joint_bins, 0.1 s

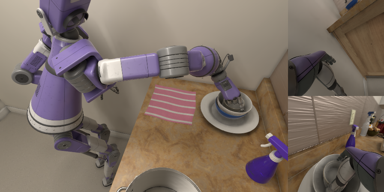R joints -48 143 40 69 -109 72 -24, 640 -443 1006, 48 -15 -86, -31 -95 0, 61, tips 15 -4 125, 15 100 126, 6 45 63, -10 43 56. L joints -38 9 -8 134 -4 -23 1, 199 134 768, 22 -4 -98, -95 20 -22, 96, tips 15 12 123, 21 -106 124, 4 -106 125, -13 -107 122. Torso joints 459. Camera 26 -707 1591, 32 62 -72, 87 -49 -3

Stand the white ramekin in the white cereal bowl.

136 122 133 138 125 137 127 158 128 128 128 128 128 128 128 128 128 128 128 128 128 128 128 128 128 128 128 255 128 128 128 128 128 128 128 128 128 128 128 128 128
